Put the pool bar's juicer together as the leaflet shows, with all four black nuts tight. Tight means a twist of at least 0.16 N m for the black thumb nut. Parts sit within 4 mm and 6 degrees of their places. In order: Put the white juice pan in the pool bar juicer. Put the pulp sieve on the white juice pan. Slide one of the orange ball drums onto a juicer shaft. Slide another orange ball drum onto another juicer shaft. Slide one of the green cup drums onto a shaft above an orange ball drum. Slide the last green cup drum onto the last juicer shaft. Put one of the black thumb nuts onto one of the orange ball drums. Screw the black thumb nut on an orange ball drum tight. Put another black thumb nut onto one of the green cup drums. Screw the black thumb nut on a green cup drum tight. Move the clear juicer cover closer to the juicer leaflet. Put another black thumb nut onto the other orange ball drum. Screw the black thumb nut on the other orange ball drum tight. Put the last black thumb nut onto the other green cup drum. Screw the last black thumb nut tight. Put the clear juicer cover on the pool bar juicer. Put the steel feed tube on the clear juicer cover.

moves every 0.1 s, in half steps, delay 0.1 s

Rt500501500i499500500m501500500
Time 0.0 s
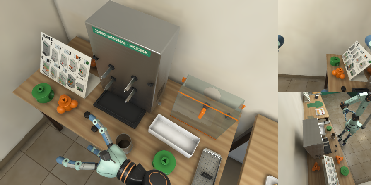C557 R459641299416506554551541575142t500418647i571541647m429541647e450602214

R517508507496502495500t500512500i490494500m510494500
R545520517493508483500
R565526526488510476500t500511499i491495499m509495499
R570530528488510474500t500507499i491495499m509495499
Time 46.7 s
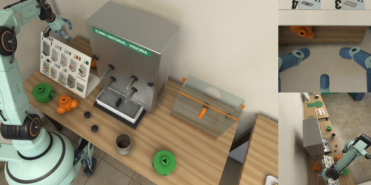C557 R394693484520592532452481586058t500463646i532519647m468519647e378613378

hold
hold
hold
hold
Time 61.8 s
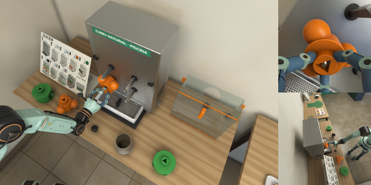C557 R456721399551497586585485449033t500475645i522512645m479512645e389648315

R505498506
R503498503
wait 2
R501498502t501513495i483488491m513492495
R500498500t500499500i499500500m501500500
Rt500498500i502501500m498501500
R500500500t500497500i504502500m497502500
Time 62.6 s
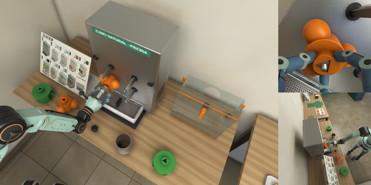C557 R457721400551498586585485449035t500474646i522513645m478512645e389649316

R500500500500500500500t500492500i508504500m492505500
Rt500490501i508505501m491506501
Rt500491501m490507502
Rt500496501m492506502
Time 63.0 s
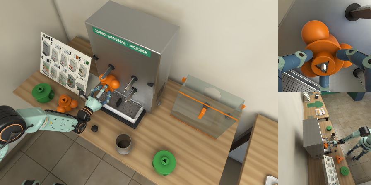C557 R457721400551497586585485449050t500466646i529516646m472515645e389649316

R500502500m493505501
R499502498t500501500m494504501
R496502493
R494500489m501500500
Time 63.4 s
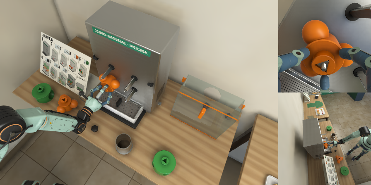C557 R457721400551497586585485449060t500462647i531518646m465521647e389649316

Rm504498500
R497500497m504497500
Rm503498500
hold
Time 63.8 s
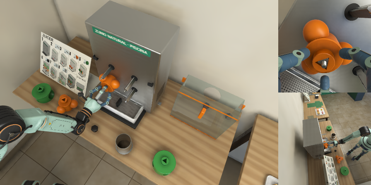C557 R456721398551497586585485449059t500463647i531518646m466520647e389648315

R496500495498500501500
R473500473491500505500
R449502457484502508500
R443504469477502513500
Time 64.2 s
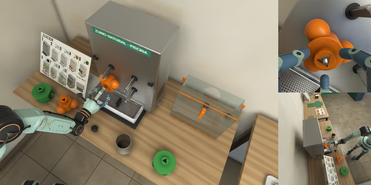C557 R453721396551501586585485449058t500463647i531518646m467519647e387645314

R448504491470502517500
R451506504466502518500
R451506507466502518500
R452504508467500517500
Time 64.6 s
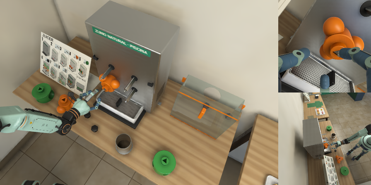C557 R440723392551527582586484452058t500463647i532518646m467519647e375630309

R451504510467500517500
R452506508468500518500
R451506510467500520500
R451506510466498518500
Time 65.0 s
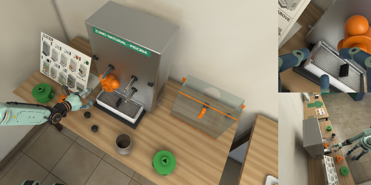C557 R429725394546553572588485455058t500463647i532518646m467519647e366624305

R452506511467498517500
R452506511468498518500
R449504511468498518500
R454506510468498518500
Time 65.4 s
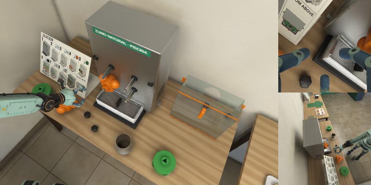C557 R418727396536574557591486461058t500463647i532518646m467519647e362622305

R452508511470498517500
R452508511468498518500
R454506510468498518500
R456508510470496517500
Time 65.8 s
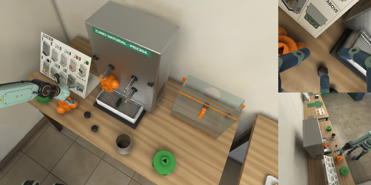C557 R407729398524589538593490465058t500463647i532518646m467519647e361625309

R458506512470496517500
R456508510471496519500
R456510510471496519500
R458512512470496517500
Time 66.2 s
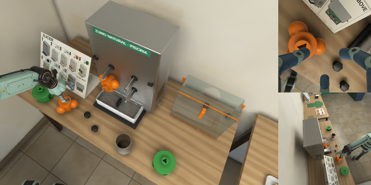C557 R397731400511598518595495470058t500463647i532518646m467519647e361632317

R459520510473496514500
R473540504483496511500
R487554503491498508500
R496540501
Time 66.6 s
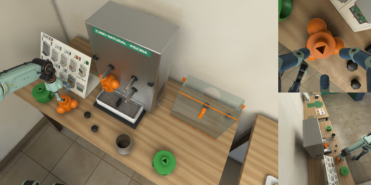C557 R389736401502600502596499473058t500463647i532518646m467519647e362640323

hold
hold
R500500500
hold
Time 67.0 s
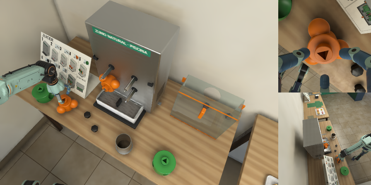C557 R389741401500600500596500473058t500463647i532518646m467519647e363643325

hold
hold
R500502500
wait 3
R499516496
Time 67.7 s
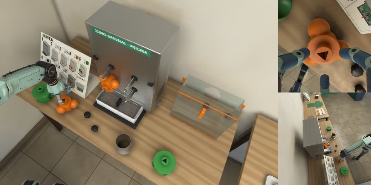C557 R389742401500600500596500473058t500463647i532518646m467519647e363643326

R496532493
R498534494501500502500
R499530498
R502528499
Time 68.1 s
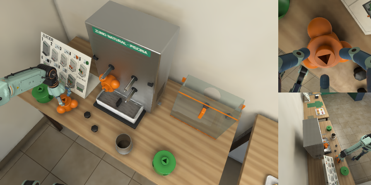C557 R388748400499600501596501473058t500463647i532518646m467519647e363645327

R500524500
R500514500
hold
hold
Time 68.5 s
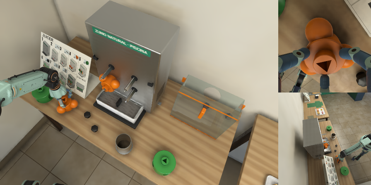C557 R388752400499600501596501473058t500463647i532518646m468519647e363646327

Rt500512500i490494500m510494500
hold
Rt500513500i490494500m511494500
Rt500506500i496497500m505497500
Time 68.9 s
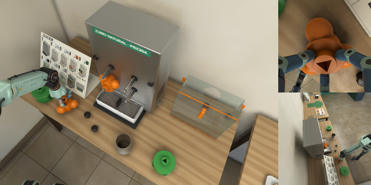C557 R388752400499600501596501473040t500473647i524514647m475515647e363646327

Rt500500499i501500500m504497500
Rt500506497i493495497m507496497
Rt500517493i480488490m519489490
Rt500527487i468482481m530483481
Rt500529485i466481478m532482478
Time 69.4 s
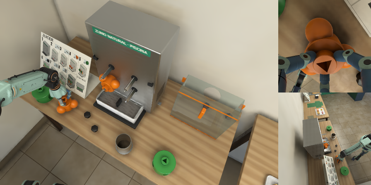C557 R388752400499600501596501473034t500475646i522513646m479512646e363646327

hold
hold
Ri468480478
R502494499
R505458496502500496500
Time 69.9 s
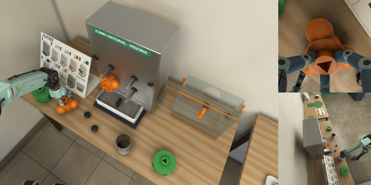C557 R388752400499600501596501473033t500476646i522513646m479513646e363646327

R512420493505500493500
R529420479514502489500
R547442466522502482500
R558466460523500478500
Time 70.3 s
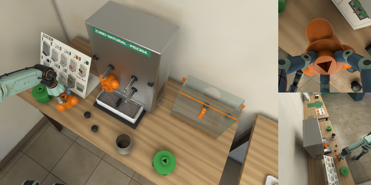C557 R393738397506599509596496472033t500477646i522513646m479513646e362637321

R558480460525500477500
R558486460528500477500
R557488459528498477500
R558488457526498478500
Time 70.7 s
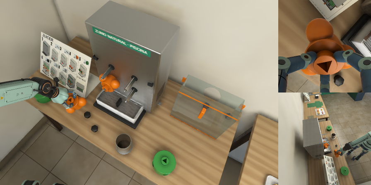C557 R407733388523593528594486470033t500477646i522513646m479512646e361625309

R561488457527498480500
R559490459527498480500
R564490458529500479500
R565488456530500480500
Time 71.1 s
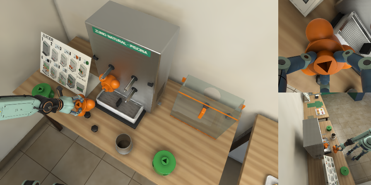C557 R421731380537580547592477467033t500476646i522513646m479512646e362619301

R567488458529498481500
R568488457529500481500
R567488458532500482500
R564490458532500482500
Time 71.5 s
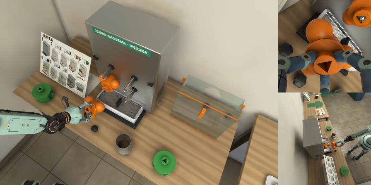C557 R438727370547559566588472461033t500476646i522513646m479512646e370619296

R565490456532500482500
R563490461532498482500
R562490462533498483500
R560490463533498483500
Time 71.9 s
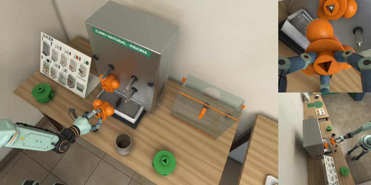C557 R453725361553535577585471455033t500476646i522513646m479512646e382625296

R559492464533498483500
R556492467533498483500
R554492471531496485500
R552494491524496485500
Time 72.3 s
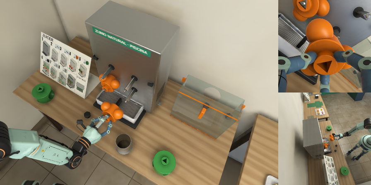C557 R465722354554510584582473451033t500476646i522513646m479512646e397636294

R548496507518498488500
R527498511511498494500
hold
hold
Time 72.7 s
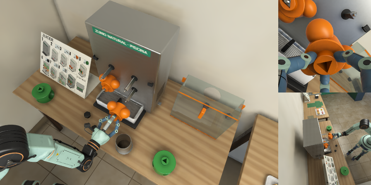C557 R472722355552500585582472450033t500476646i522513646m479512646e403642295

R497498500502502499500
hold
hold
R511498517502498499500
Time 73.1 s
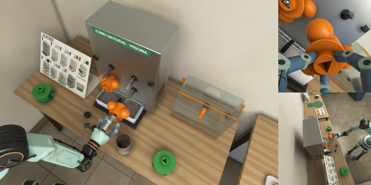C557 R471722355553499585581472449033t500476646i522513646m479512646e403642295

R521498532503498497500
R520500533t500527486i468479478
R516500528
R515498524
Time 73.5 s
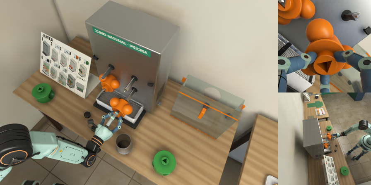C557 R476722362552498585582472450033t500476646i522513646m479512646e404646297

R514498520
R512498518
R510498518
R507498512
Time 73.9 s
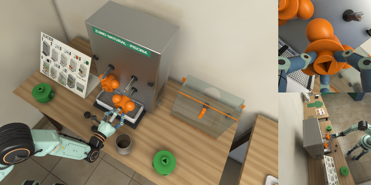C557 R478721366552498585582472449033t500476646i522513646m479512646e404647298

hold
R500500500
hold
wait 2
R514498520
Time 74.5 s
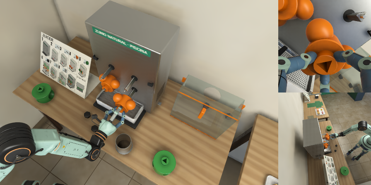C557 R479722367552498585582472450033t500476646i522513646m479512646e404648299

R526498541
R531500550
R529500548
R526498541
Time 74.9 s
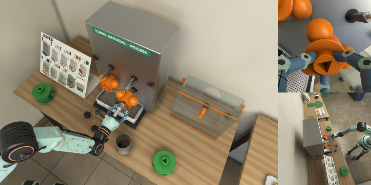C557 R484721376552498586582472450033t500476646i522513646m479512646e405652302

R521498532
R515498521
R510500515
R506498508
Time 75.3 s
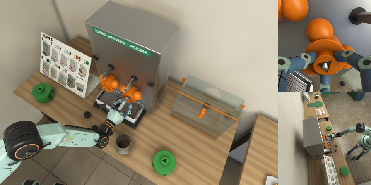C557 R488721382552498586582472450033t500476646i522513646m479512646e406655304

Ri468481479
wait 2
R504500505t500514494i482489491m517490491
R501500502t500499500i500499500m501500500
Rt500498500i502501500m498501500
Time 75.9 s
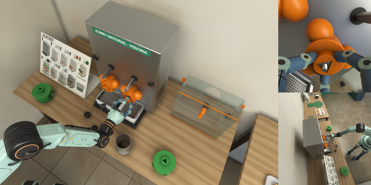C557 R488721382552498586582472450033t500476646i522514646m479512646e406655304

R501500502t500496500i503502500m497502500
Rt500490500i509505500m491505500
Rt500487500i510506500m490506500
Rt500487501m489507501
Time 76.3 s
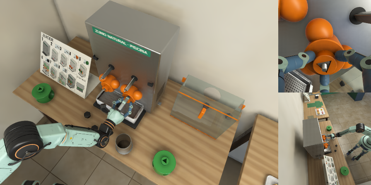C557 R488721382552498585582472450041t500472646i525515646m475514646e406655304

Rt500491501i503501501m491506501
R500502500t500494500
R499502498t500504499i495496499m504498500
R495502494t500515497i484491495m517490496
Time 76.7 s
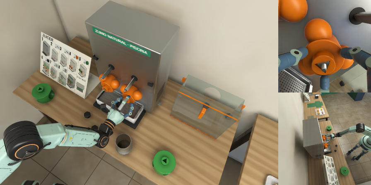C557 R488721382552498585582472449063t500458647i533519647m466520646e406655304

R492502491t500516497i484491494m519489495
R495500491t500513497i487492495m515491495
Rt500492502i511506503m490506503
Rt500489503i514508504m487507503
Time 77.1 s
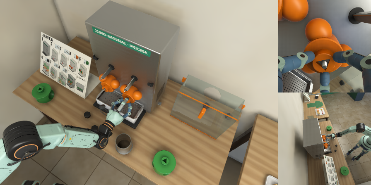C557 R487721380552498585582472449036t500472644i522512643m478513644e405654303

Rt500488503i515509504m486508503
Rt500496501i505503501m495503501
R495500497498500501500t500501500i499500500
R464500478492500506500t500502500m502499500
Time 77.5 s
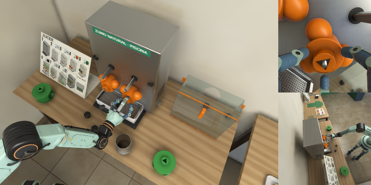C557 R487721380552498585582472449063t500461647i535520647m466520647e405654303

R433500462485502510500
R415502482479504515500
R413504514471504519500
R410504533467502520500
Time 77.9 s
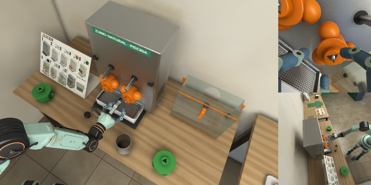C557 R475722375553510584583473451059t500463647i533519647m467519647e398643302

R407504535467500520500
R400504536465500521500
R400504536467498520500
R400504539466498518500
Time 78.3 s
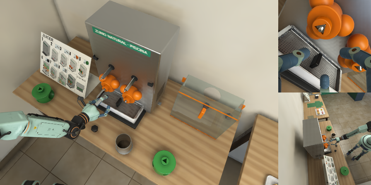C557 R451724383550541577587475457059t500463647i533519647m467519647e377627303

R400506539466496518500
R397504538467496517500
R401504537469496515500
R400506539469494515500
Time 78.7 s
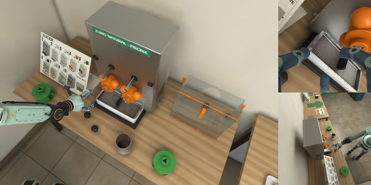C557 R432726390542562566590476465059t500463647i532519647m467519647e367623303

R404508538470494514500
R400508539470494514500
R397508541470494514500
R403508539472494516500
